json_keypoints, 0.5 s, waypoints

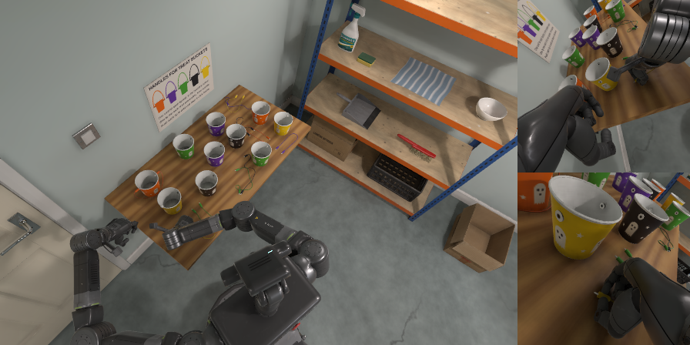R 525 50 797, 15 9 -98, 52 -85 0, 0, tips 18 35 105, 19 55 107, 6 43 72, -10 41 64, -21 39 58. L 545 246 963, -5 -3 -100, -47 88 0, 11, tips 17 -28 106, 18 -66 108, 6 -44 74, -10 -40 66, -21 -39 60. Base. Camera -36 133 2143, 38 -36 -85, -60 -79 7
{"right": {"points": [507.2, 39.2, 915.2, 520.2, 58.6, 797.1, 530.6, 41.5, 797.1], "thumb": [17.5, 35.0, 105.3], "index": [19.1, 54.9, 107.5], "middle": [6.4, 43.4, 72.3], "ring": [-9.9, 40.6, 63.9], "little": [-21.2, 39.4, 57.6]}, "left": {"points": [550.6, 249.8, 1082.9, 537.7, 260.3, 963.0, 552.4, 232.5, 963.1], "thumb": [17.3, -28.2, 106.4], "index": [17.6, -65.8, 107.8], "middle": [6.3, -43.6, 74.0], "ring": [-9.9, -39.8, 66.0], "little": [-21.1, -38.9, 59.7]}, "base": [0.0, 0.0, 0.000]}

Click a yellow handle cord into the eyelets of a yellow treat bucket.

{"right": {"points": [507.0, 39.2, 915.2, 520.0, 58.7, 797.1, 530.4, 41.6, 797.2], "thumb": [17.7, 39.0, 104.6], "index": [19.4, 50.5, 106.1], "middle": [6.4, 43.5, 66.6], "ring": [-9.9, 40.5, 59.7], "little": [-21.1, 39.9, 53.7]}, "left": {"points": [550.4, 249.8, 1082.9, 537.6, 260.4, 963.1, 552.3, 232.6, 963.2], "thumb": [17.5, -28.0, 106.3], "index": [17.6, -65.7, 107.7], "middle": [6.3, -44.0, 73.3], "ring": [-10.0, -40.3, 65.5], "little": [-20.7, -38.9, 59.7]}, "base": [0.1, -0.2, 0.000]}
